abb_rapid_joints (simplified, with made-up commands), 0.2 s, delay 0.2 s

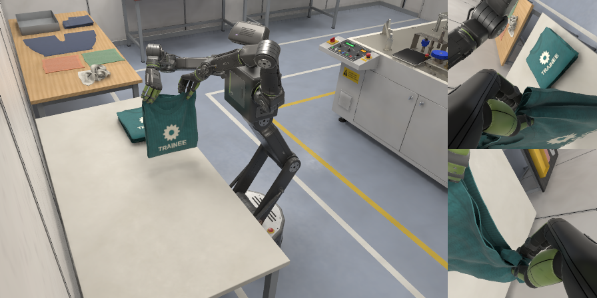R joints 91 22 -56 85 -94 83 143, 544 -26 410, 42 -4 -90, 1 100 -4, 2, tips 15 35 125, 22 52 126, 5 51 128, -13 47 122, -28 49 109. L joints 159 22 -131 123 147 -18 -37, 365 -21 395, 42 -4 -91, 1 100 -4, 2, tips 15 -35 126, 22 -54 126, 4 -51 126, -13 -47 122, -28 -49 109. Torso joints 458. Base. Camera 995 1523 1274, -39 -71 -58, -89 46 2
T_ROB_R: MoveAbsJ [91.4,22.4,-56.3,84.9,-94.4,82.7,143.2], v10, fine, tool0;
T_ROB_R: g_MoveTo 2.0;
T_ROB_R: Set_thumb [14.6,34.6,125.0];
T_ROB_R: Set_index [21.9,52.0,126.2];
T_ROB_R: Set_middle [4.6,51.1,127.5];
T_ROB_R: Set_ring [-12.8,47.2,122.0];
T_ROB_R: Set_little [-27.6,48.7,109.2];
T_ROB_L: MoveAbsJ [159.4,22.1,-131.3,123.4,147.3,-17.8,-37.3], v10, fine, tool0;
T_ROB_L: g_MoveTo 2.4;
T_ROB_L: Set_thumb [15.4,-35.1,125.8];
T_ROB_L: Set_index [21.7,-53.9,126.2];
T_ROB_L: Set_middle [3.6,-51.1,126.2];
T_ROB_L: Set_ring [-12.6,-47.2,121.5];
T_ROB_L: Set_little [-27.9,-49.3,109.4];
Set_torso [458.4];
Set_base [0.0,0.0,0.0];

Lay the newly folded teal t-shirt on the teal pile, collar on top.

T_ROB_R: MoveAbsJ [91.5,22.4,-56.3,84.8,-94.4,82.7,143.2], v200, fine, tool0;
T_ROB_R: g_MoveTo 0.0;
T_ROB_R: Set_thumb [17.3,59.9,115.4];
T_ROB_R: Set_index [19.2,37.1,120.0];
T_ROB_R: Set_middle [4.9,41.3,122.3];
T_ROB_R: Set_ring [-12.8,47.1,122.0];
T_ROB_R: Set_little [-27.5,48.7,109.2];
T_ROB_L: MoveAbsJ [159.4,22.2,-131.4,123.4,147.3,-17.8,-37.3], v200, fine, tool0;
T_ROB_L: g_MoveTo 0.0;
T_ROB_L: Set_thumb [16.9,-58.6,117.6];
T_ROB_L: Set_index [20.4,-42.4,122.0];
T_ROB_L: Set_middle [4.0,-44.3,123.4];
T_ROB_L: Set_ring [-12.4,-46.4,121.1];
T_ROB_L: Set_little [-27.9,-49.2,109.4];
Set_base [0.1,-74.2,0.0];
